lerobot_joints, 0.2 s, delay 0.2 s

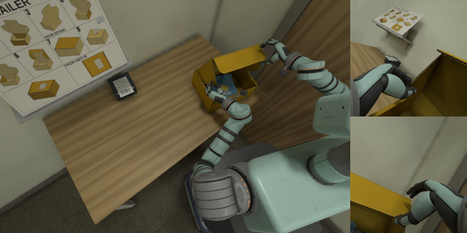R joints 39 52 -20 137 49 -97 100, 498 -181 320, 53 27 -80, 85 -17 50, 57, tips 13 5 105, 18 74 105, 4 74 105. L joints 20 -5 -44 104 -38 -98 173, 492 22 191, 94 -25 -23, -26 -97 -1, 1, tips 13 -32 104, 18 -46 106, 4 -45 106. Torso joints 267. Base. Camera 66 353 897, 40 -14 -91, -28 -96 3
{"right_j1.pos": 38.6, "right_j2.pos": 51.9, "right_j3.pos": -20.0, "right_j4.pos": 137.0, "right_j5.pos": 49.1, "right_j6.pos": -96.8, "right_j7.pos": 100.2, "right_grip.pos": 70, "right_thumb_x.pos": 12.6, "right_thumb_y.pos": 4.9, "right_thumb_z.pos": 104.6, "right_index_x.pos": 17.7, "right_index_y.pos": 74.4, "right_index_z.pos": 105.4, "right_middle_x.pos": 3.7, "right_middle_y.pos": 74.1, "right_middle_z.pos": 105.2, "left_j1.pos": 19.9, "left_j2.pos": -5.2, "left_j3.pos": -43.7, "left_j4.pos": 103.6, "left_j5.pos": -37.7, "left_j6.pos": -97.8, "left_j7.pos": 172.5, "left_grip.pos": 1, "left_thumb_x.pos": 13.4, "left_thumb_y.pos": -31.9, "left_thumb_z.pos": 104.4, "left_index_x.pos": 18.1, "left_index_y.pos": -45.6, "left_index_z.pos": 105.8, "left_middle_x.pos": 3.9, "left_middle_y.pos": -44.5, "left_middle_z.pos": 105.9, "t1.pos": 267.1, "forward.pos": 0.0, "left.pos": 0.0, "turn_left.pos": 0.0}

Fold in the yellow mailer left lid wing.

{"right_j1.pos": 46.3, "right_j2.pos": 51.4, "right_j3.pos": -25.7, "right_j4.pos": 135.3, "right_j5.pos": 55.8, "right_j6.pos": -102.5, "right_j7.pos": 95.3, "right_grip.pos": 70, "right_thumb_x.pos": 12.7, "right_thumb_y.pos": 4.7, "right_thumb_z.pos": 104.6, "right_index_x.pos": 17.6, "right_index_y.pos": 74.6, "right_index_z.pos": 105.3, "right_middle_x.pos": 3.7, "right_middle_y.pos": 73.7, "right_middle_z.pos": 105.2, "left_j1.pos": 17.6, "left_j2.pos": -5.1, "left_j3.pos": -43.8, "left_j4.pos": 103.2, "left_j5.pos": -40.2, "left_j6.pos": -93.9, "left_j7.pos": 172.7, "left_grip.pos": 0, "left_thumb_x.pos": 13.7, "left_thumb_y.pos": -39.9, "left_thumb_z.pos": 102.4, "left_index_x.pos": 17.3, "left_index_y.pos": -40.3, "left_index_z.pos": 103.6, "left_middle_x.pos": 4.0, "left_middle_y.pos": -40.6, "left_middle_z.pos": 104.1, "t1.pos": 267.2, "forward.pos": 0.1, "left.pos": 0.0, "turn_left.pos": 0.0}
